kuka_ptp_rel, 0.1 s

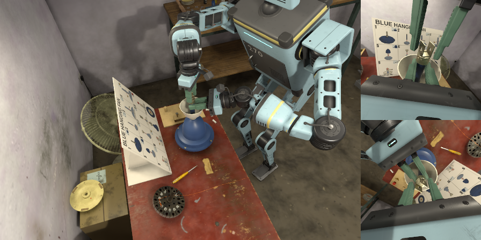R joints 128 -3 -82 57 -85 101 -62, 560 50 1042, 0 1 -100, 83 55 1, 36. L joints 93 46 -78 124 7 -39 -113, 559 51 994, 75 -62 -21, -64 -77 -1, 21. Torso joints 392. Camera 958 695 1733, -31 -60 -74, -83 54 -9

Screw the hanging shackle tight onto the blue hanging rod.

R: PTP_REL {A1 -0.15, A2 0.05, A3 0.26, A4 0.02, A5 -0.14, A6 0.10, A7 -9.96}
L: GRIP(0.0)
